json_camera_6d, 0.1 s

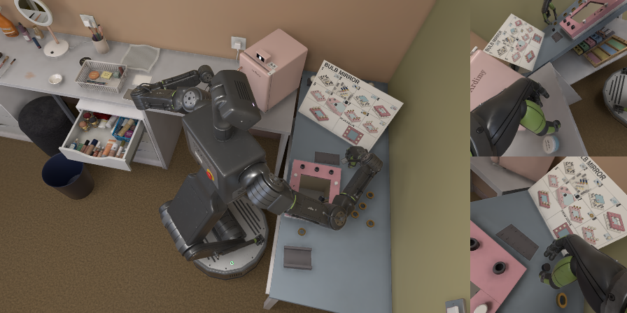R 535 24 1556, -2 46 89, 4 -89 46, 32, tips 15 23 124, 23 71 125, 6 70 125, -10 40 66, -21 39 60. L -29 -249 1637, 0 50 87, -99 -9 5, 37, tips 15 -12 124, 15 -82 125, 6 -44 74, -9 -41 66, -21 -39 60. Base. Camera 1441, 0 -49 -87
{"right": {"position": [0.535, 0.024, 1.556], "rotation": [-0.999, -0.044, 0.001, 0.040, -0.885, 0.464], "gripper": 0.032, "thumb": [0.015, 0.023, 0.124], "index": [0.023, 0.071, 0.125], "middle": [0.006, 0.070, 0.125], "ring": [-0.010, 0.040, 0.066], "little": [-0.021, 0.039, 0.060]}, "left": {"position": [-0.029, -0.249, 1.637], "rotation": [-0.101, 0.864, -0.494, -0.995, -0.090, 0.047], "gripper": 0.037, "thumb": [0.015, -0.012, 0.124], "index": [0.015, -0.082, 0.125], "middle": [0.006, -0.044, 0.074], "ring": [-0.009, -0.041, 0.066], "little": [-0.021, -0.039, 0.060]}, "base": [0.000, 0.000, 0.000]}

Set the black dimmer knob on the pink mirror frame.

{"right": {"position": [0.553, 0.023, 1.578], "rotation": [-0.995, -0.092, 0.045, 0.103, -0.881, 0.463], "gripper": 0.032, "thumb": [0.015, 0.023, 0.124], "index": [0.023, 0.071, 0.125], "middle": [0.006, 0.070, 0.125], "ring": [-0.010, 0.040, 0.066], "little": [-0.021, 0.039, 0.060]}, "left": {"position": [-0.029, -0.249, 1.637], "rotation": [-0.102, 0.864, -0.494, -0.995, -0.090, 0.047], "gripper": 0.036, "thumb": [0.015, -0.012, 0.124], "index": [0.015, -0.082, 0.125], "middle": [0.006, -0.044, 0.074], "ring": [-0.010, -0.041, 0.066], "little": [-0.021, -0.039, 0.059]}, "base": [0.000, 0.000, 0.000]}
